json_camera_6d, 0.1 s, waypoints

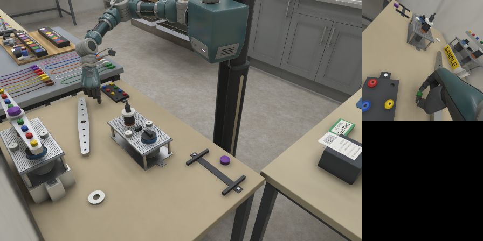R -358 -93 1170, 1 80 61, 23 59 -78, 7, tips 15 30 124, 16 60 126, 7 45 63, -10 42 56, -22 42 51. Base. Camera 1458, -1 -80 -60
{"arm": {"position": [-0.358, -0.093, 1.170], "rotation": [0.973, -0.150, 0.175, 0.230, 0.587, -0.777], "gripper": 0.007, "thumb": [0.015, 0.030, 0.124], "index": [0.016, 0.060, 0.126], "middle": [0.007, 0.045, 0.063], "ring": [-0.010, 0.042, 0.056], "little": [-0.022, 0.042, 0.051]}, "base": [0.000, 0.000, 0.000]}

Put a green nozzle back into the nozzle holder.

{"arm": {"position": [-0.357, -0.092, 1.172], "rotation": [0.970, -0.157, 0.184, 0.241, 0.589, -0.771], "gripper": 0.000, "thumb": [0.016, 0.038, 0.122], "index": [0.017, 0.051, 0.123], "middle": [0.007, 0.044, 0.064], "ring": [-0.010, 0.043, 0.056], "little": [-0.021, 0.042, 0.051]}, "base": [0.000, 0.000, -0.001]}
